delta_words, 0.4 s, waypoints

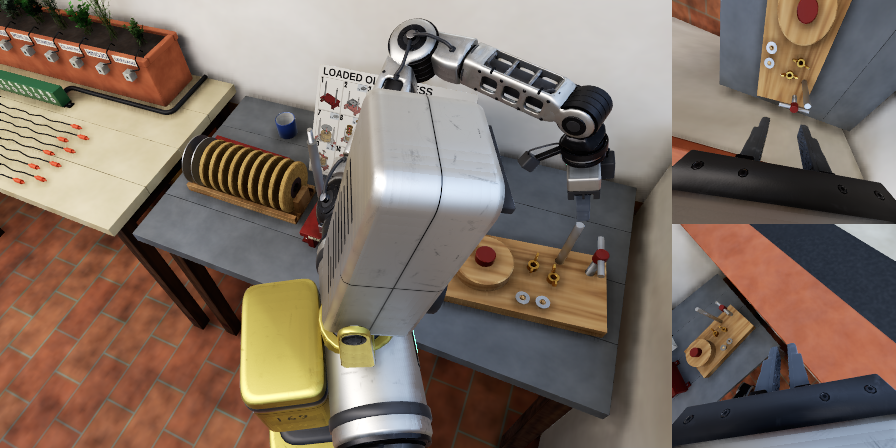R 410 601 128, 47 82 34, 58 0 -81, 12. L 382 695 519, 27 96 -11, 28 3 96, 40. Base. Camera 999, -8 81 59, 100 9 0

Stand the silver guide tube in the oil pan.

R right 0 L right 52 down 93 away 39 cw 8 tipright 3 B500500500
